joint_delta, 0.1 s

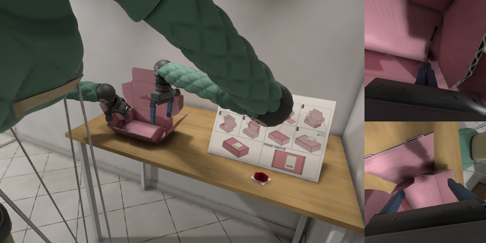R joints 41 34 -71 107 56 -94 -17, 598 -71 111, -12 0 -99, -99 11 12, 110. L joints 23 42 -65 111 1 -67 71, 645 159 46, 63 0 -78, 0 100 0, 2. Torso joints 911. Base. Camera -229 -554 562, 82 38 -44, 43 -90 3

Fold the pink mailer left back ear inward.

R500499499500499500500501 L502498498493509503496498 B500500500
